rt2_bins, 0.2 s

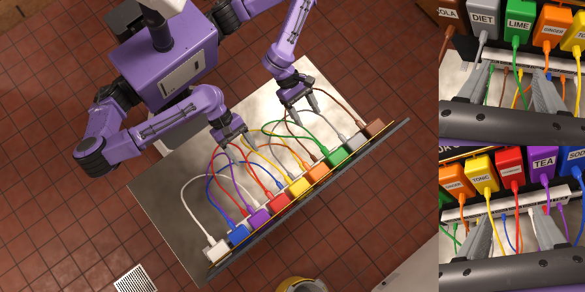R 494 -36 361, 82 0 -57, -4 -100 -6, 60. L 524 199 340, 82 -2 -57, -5 -100 -4, 60. Base. Camera 592 -211 1345, -17 13 -98, 64 77 -1

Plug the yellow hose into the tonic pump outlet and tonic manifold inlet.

0 128 128 128 128 128 128 91 121 137 135 128 128 128 91 128 128 128
